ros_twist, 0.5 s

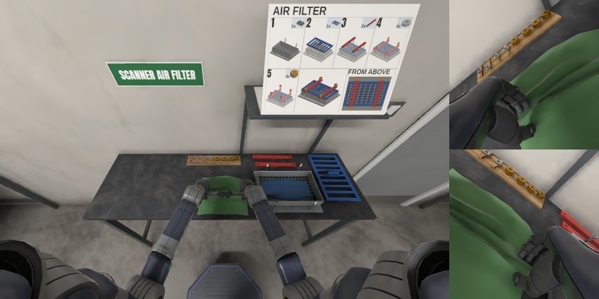R 478 -95 16, -2 4 -100, 100 0 -2, 25, tips 15 28 124, 21 66 125, 4 69 125, -13 67 122, -28 69 109. L 480 96 17, -2 -4 -100, -100 0 2, 25, tips 15 -27 125, 21 -67 126, 4 -67 126, -12 -68 122, -27 -70 109. Base. Head 0 49. Camera 111 0 789, 66 0 -75, 0 -100 0

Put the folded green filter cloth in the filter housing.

right_twist: {linear: {x: 0.000, y: 0.000, z: -0.003}, angular: {x: 0.00, y: 0.00, z: 0.00}}
right_gripper: {position: 0.017}
right_thumb: {thumb_x: 0.000, thumb_y: 0.008, thumb_z: -0.002}
right_index: {index_x: 0.000, index_y: -0.007, index_z: -0.001}
right_middle: {middle_x: 0.000, middle_y: -0.003, middle_z: -0.001}
right_ring: {ring_x: 0.000, ring_y: -0.008, ring_z: 0.000}
right_little: {little_x: 0.000, little_y: -0.008, little_z: 0.000}
left_twist: {linear: {x: 0.000, y: 0.000, z: -0.007}, angular: {x: 0.00, y: 0.00, z: 0.00}}
left_gripper: {position: 0.026}
left_thumb: {thumb_x: 0.000, thumb_y: 0.000, thumb_z: 0.000}
left_index: {index_x: 0.000, index_y: 0.000, index_z: 0.000}
left_middle: {middle_x: 0.000, middle_y: 0.000, middle_z: 0.000}
left_ring: {ring_x: 0.000, ring_y: 0.000, ring_z: 0.000}
left_little: {little_x: 0.000, little_y: 0.000, little_z: 0.000}
cmd_vel: {linear: {x: 0.000, y: 0.000}, angular: {z: 0.000}}
head: {pan: 0.00, tilt: 0.00}
